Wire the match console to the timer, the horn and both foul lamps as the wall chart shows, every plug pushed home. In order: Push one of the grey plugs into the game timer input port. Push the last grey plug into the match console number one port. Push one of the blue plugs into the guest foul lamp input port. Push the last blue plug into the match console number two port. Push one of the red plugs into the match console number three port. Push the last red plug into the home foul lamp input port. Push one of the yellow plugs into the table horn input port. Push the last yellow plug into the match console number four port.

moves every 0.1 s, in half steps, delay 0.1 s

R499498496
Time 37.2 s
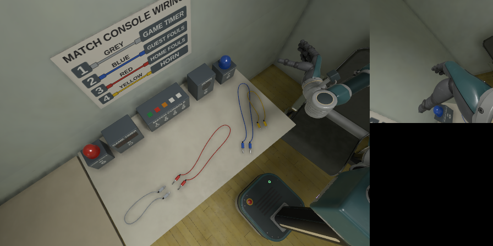C567 R598641375438511577578496563096t515488623i521606624m504606625r487607622l472604602e681633353

Rm500498500
Ri498500500m500481499r500489501l500498501
Ri496500500m500456485r500458494l502476507
Ri495500500m502446462r502437467l506446496
Rm502461457r503452448l507440467
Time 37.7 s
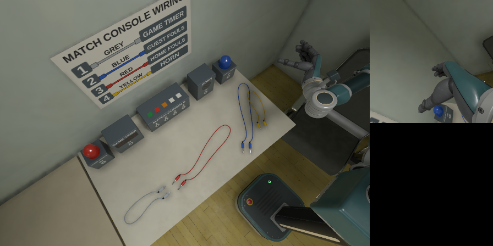C567 R598641375438512577578496563090t515488623i519605624m504581622r487588622l472596606e681633353

Ri498500500m502485471l504464455
Rl501491467
Rm500499494l500501488
Rm500500496r500501495l501501495
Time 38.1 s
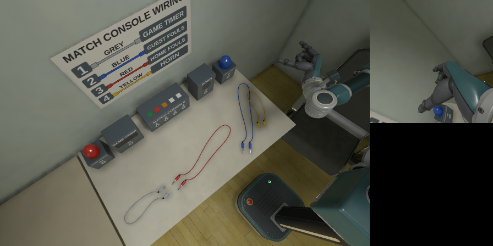C567 R598641374438512577578496563072t515488623i515605624m506544579r490540571l478538565e681633353

R501496497m500500497l501501497
R501486497r500500498e503490501
R501474496r500500499l500500499e503476501
R499460496e501462502
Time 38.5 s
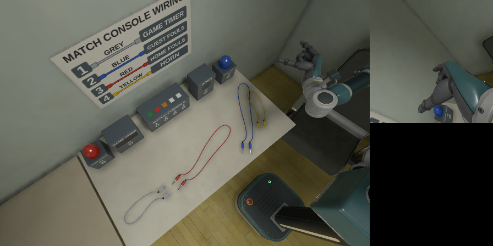C567 R598639375438512577578496563072t515488623i515606624m506544575r490540567l479539560e681630353

R499450496e502456499
R499442496e504452499
R501444496e504454499
R501450496e503456501
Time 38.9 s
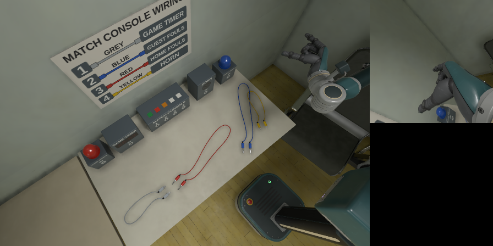C567 R598630375438512577578496563072t515488623i515606624m506544574r490540566l479539560e681623352

R501454496e503456501
R499456496e503456501
R499454496e502456499
R499454496e503458501
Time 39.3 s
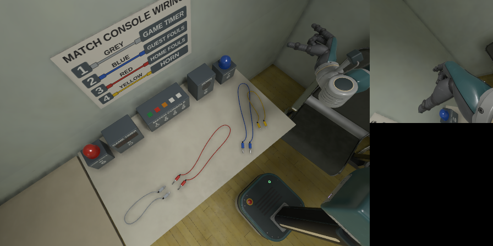C567 R598619375438512577578496563072t515488623i515606624m506544574r490540566l479539560e681611352

R501454496e503458501
R501456496e503458501
R501456496e503458501
R499456496e503458501
